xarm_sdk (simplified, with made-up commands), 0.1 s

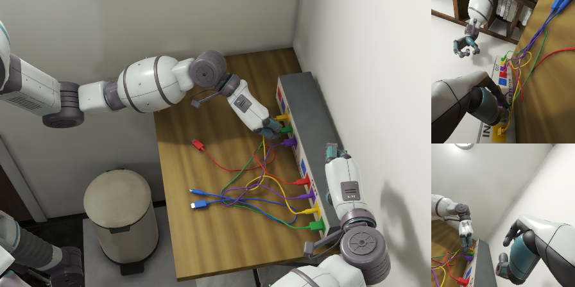R 775 -63 224, 16 67 -73, 9 72 68, 8, tips 24 38 133, 26 79 135, 9 55 93. L 729 192 57, 67 -1 -74, -25 94 -24, 0, tips 22 -48 153, 30 -67 154, 8 -50 80. Base. Camera 418 -640 1205, 10 58 -81, 98 -18 -1
right.set_servo_cartesian([775.0, -63.3, 224.5, 136.7, 3.0, 169.9])
right.set_gripper_position(59)
right.move_thumb(24.3, 38.2, 133.1)
right.move_index(26.2, 78.9, 135.3)
right.move_middle(8.8, 54.7, 92.6)
left.set_servo_cartesian([729.3, 191.8, 57.3, -162.3, 39.1, -153.7])
left.set_gripper_position(0)
left.move_thumb(21.6, -47.9, 153.0)
left.move_index(30.4, -67.0, 153.7)
left.move_middle(7.8, -49.9, 80.4)
base.move(0.0, 0.0, 0.0)

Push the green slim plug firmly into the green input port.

right.set_servo_cartesian([776.0, -63.1, 223.9, 136.7, 2.9, 169.9])
right.set_gripper_position(61)
right.move_thumb(24.4, 37.8, 132.6)
right.move_index(26.0, 79.5, 135.3)
right.move_middle(8.8, 54.8, 92.6)
left.set_servo_cartesian([735.3, 193.3, 57.3, -162.3, 39.1, -153.6])
left.move_thumb(22.1, -55.3, 151.6)
left.move_index(28.2, -63.6, 152.1)
left.move_middle(7.9, -49.8, 80.2)
base.move(0.2, 0.0, 0.0)
